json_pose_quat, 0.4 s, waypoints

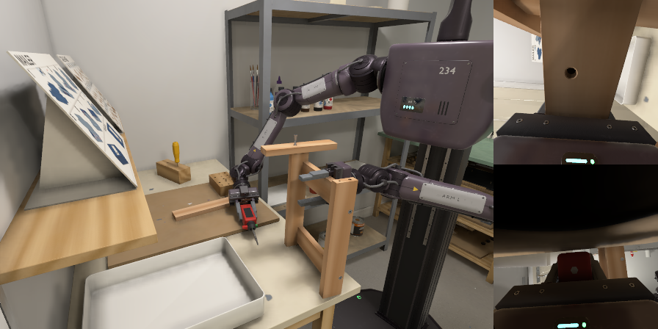R 471 -373 39, 42 81 -41, -89 46 0, 42. L 500 -104 258, 94 -35 -3, -2 1 -100, 59. Base. Camera 1003 311 574, -57 -74 -36, -79 61 -1
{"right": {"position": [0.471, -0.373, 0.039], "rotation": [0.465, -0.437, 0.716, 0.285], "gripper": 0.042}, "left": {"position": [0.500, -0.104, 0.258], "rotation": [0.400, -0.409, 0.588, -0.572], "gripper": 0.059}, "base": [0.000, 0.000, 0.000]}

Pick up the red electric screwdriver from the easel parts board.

{"right": {"position": [0.472, -0.372, 0.099], "rotation": [0.462, -0.438, 0.717, 0.284], "gripper": 0.032}, "left": {"position": [0.498, -0.105, 0.251], "rotation": [0.403, -0.400, 0.595, -0.568], "gripper": 0.049}}
